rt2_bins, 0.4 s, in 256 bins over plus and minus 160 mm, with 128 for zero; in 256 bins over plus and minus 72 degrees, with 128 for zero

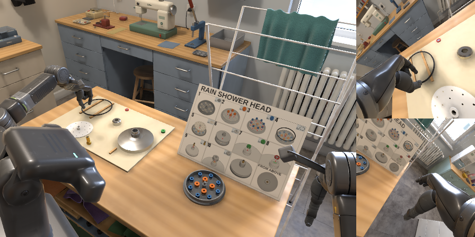R 557 -275 255, 0 0 -100, 97 24 0, 96, tips 15 -12 123, 21 106 124, 4 106 125, -13 107 122, -28 104 102. L 470 713 72, 0 -1 -100, -93 -36 1, 11, tips 15 -29 124, 15 -66 126, 6 -43 74, -10 -40 66, -21 -39 59. Base. Camera 61 -323 748, 57 58 -58, 73 -68 3

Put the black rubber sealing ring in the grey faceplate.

0 128 128 128 128 128 128 0 128 128 128 128 128 128 128 128 128 128 128 128 128 128 128 127 132 114 128 128 127 226 128 128 128 128 128 128 128 128 128 128 128 128 128 128 128 128 128 128
